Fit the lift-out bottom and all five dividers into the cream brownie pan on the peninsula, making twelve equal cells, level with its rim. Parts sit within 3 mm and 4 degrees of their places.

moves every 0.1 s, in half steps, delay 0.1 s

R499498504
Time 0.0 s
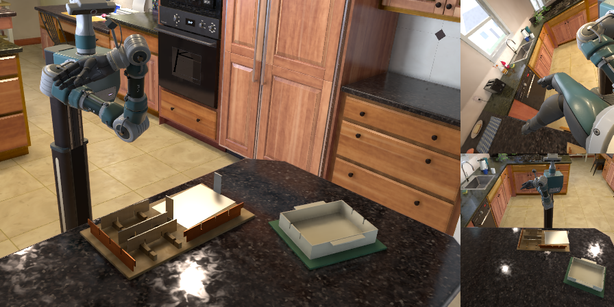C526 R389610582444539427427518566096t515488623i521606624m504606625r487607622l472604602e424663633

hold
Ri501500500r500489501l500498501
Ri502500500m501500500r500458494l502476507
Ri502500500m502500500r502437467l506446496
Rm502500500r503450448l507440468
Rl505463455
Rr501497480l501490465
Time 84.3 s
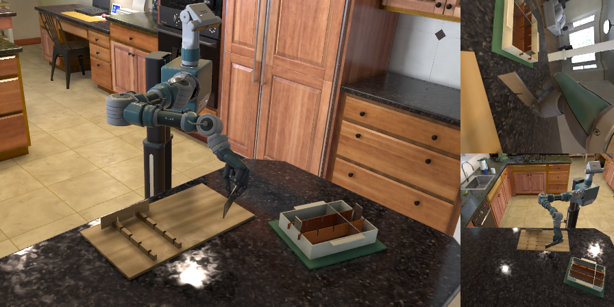C526 R519686564490586449598501481000t515538625i524552626m507552626r489542557l478541552e423646619

R611498516498472499500
R611498514496472499500
R611498514496472499500
R611496514496472499500
R611496516498472499500
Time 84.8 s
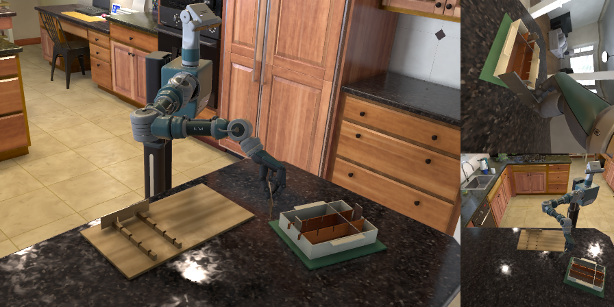C526 R549686566503585447600500506000t515538625i524552626m507552626r489542557l478541552e446655612

R611498514498472499500e601526494
R611498514496472499500e603516500
R611498514496472499500
R611502514496472499500
R600512513498474499500
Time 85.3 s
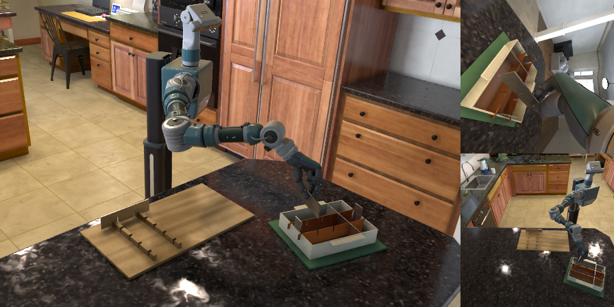C526 R579687569516584447595501531000t515538625i524552626m507552626r489542557l478541552e474660613

R585524512498478499500
R558534509498484499500
R529540507
R507532504
R499514502
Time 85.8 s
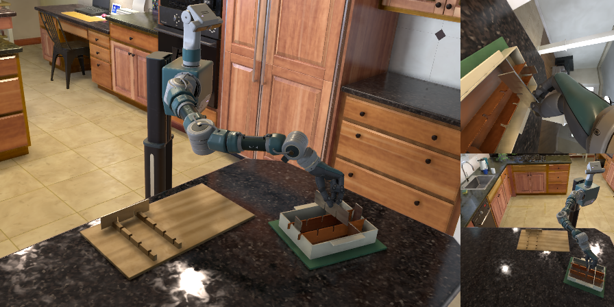C526 R593696571523583449591501542000t515538625i524552626m507552626r489542557l478541552e487664617

R497502503
hold
hold
Rm499494497
hold
R495496505
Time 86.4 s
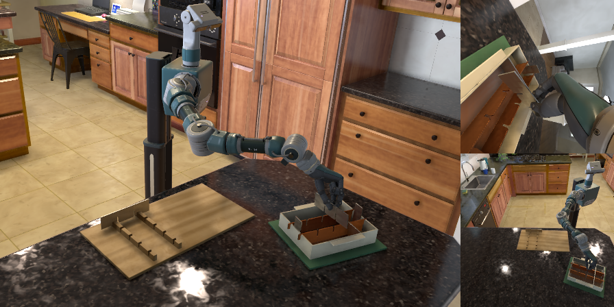C526 R593696571523583449591500542000t515538625i524552626m506552626r489542557l478541552e487664617

hold
R495496505
R497496503
hold
hold
R499500504501496498500
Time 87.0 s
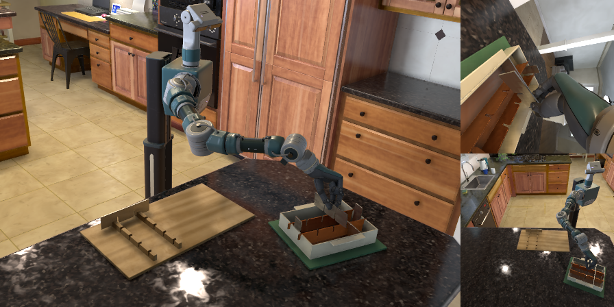C526 R592696571523583449591500542000t515538625i524552626m506552626r489542557l478541552e487664617

R499502502501492498500
R499506502502492500500
R499508502502496500500
R499516504
R499524504
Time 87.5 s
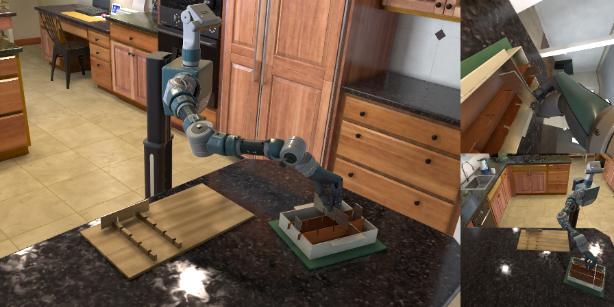C526 R593698571526583451589499546000t515538625i524552626m506552626r489542557l478541552e487666617

R497520505
R496510507
R494502510
R494502510
R497506505505500503500
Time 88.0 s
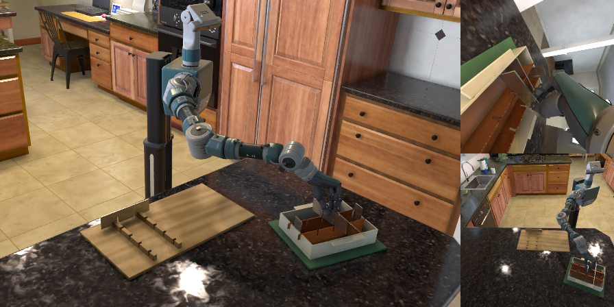C526 R592702572526583451589499546000t515538625i524552626m506552626r489542557l478541552e486667617

R500512500509500504500
R502516500509500504500
R500520500507500502500
R498520500505500503500
R498522500
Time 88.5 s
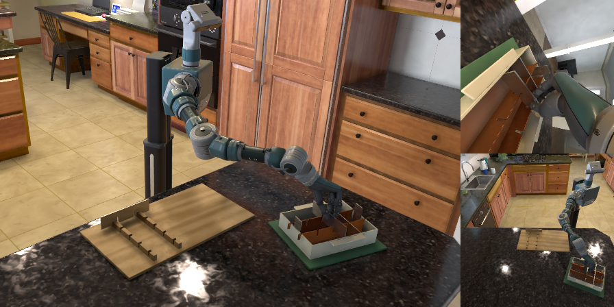C526 R593707571524587457589498546000t515538625i524552626m506552626r489542557l478541552e491668619

R498524500504500501500
R498528500504500501500
R499520502502500501500
hold
R497498503
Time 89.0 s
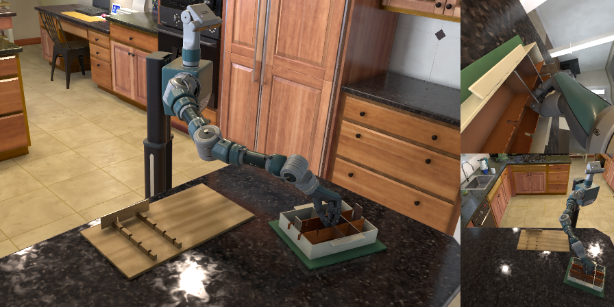C526 R593713570523589460589498546000t515538625i524552626m506552626r489542557l478541552e493670621

hold
R497498503t500507498i499496499m500496498
Rt500503499i499498499m500498499
Rt500499500i500501500m500501500
Rt500499500
Rt500498500i500502500m500502500
